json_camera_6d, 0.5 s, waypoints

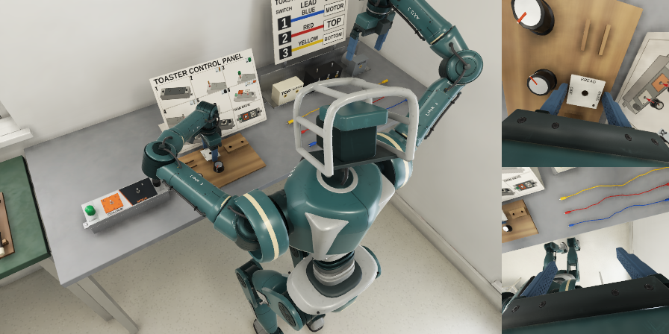R 354 -364 1050, -4 62 78, 86 -38 34, 110. L -157 -59 1298, -4 61 79, -52 -68 51, 65. Base. Camera 1016, 4 -62 -78
{"right": {"position": [0.354, -0.364, 1.050], "rotation": [-0.511, -0.686, 0.518, 0.859, -0.382, 0.341], "gripper": 0.110}, "left": {"position": [-0.157, -0.059, 1.298], "rotation": [-0.851, 0.392, -0.350, -0.524, -0.685, 0.506], "gripper": 0.065}, "base": [0.000, 0.000, 0.000]}

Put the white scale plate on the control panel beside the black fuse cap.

{"right": {"position": [0.354, -0.364, 1.050], "rotation": [-0.511, -0.686, 0.518, 0.859, -0.382, 0.341], "gripper": 0.110}, "left": {"position": [-0.157, -0.059, 1.298], "rotation": [-0.851, 0.392, -0.350, -0.524, -0.685, 0.506], "gripper": 0.047}, "base": [0.000, 0.000, 0.000]}
